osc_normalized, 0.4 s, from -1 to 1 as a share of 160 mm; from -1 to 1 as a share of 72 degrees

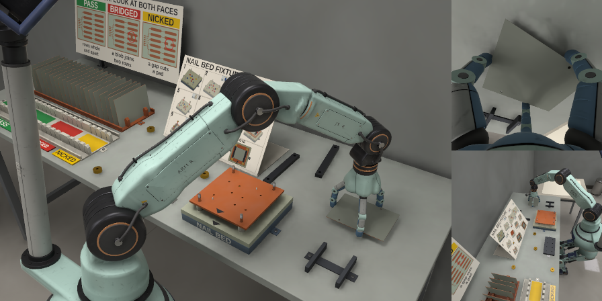R 494 -333 24, 1 0 -100, -1 -100 0, 129, tips 0 -68 148, 66 36 147, -65 35 147. Base. Camera -422 -606 853, 65 51 -56, 60 -80 -4

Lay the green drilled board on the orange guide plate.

[0.000, 0.000, 0.102, 0.000, 0.000, 0.000, -0.59, 0.000, 0.000, 0.000, -0.008, 0.008, 0.004, 0.001, 0.008, -0.001, 0.000, 0.000, 0.000]
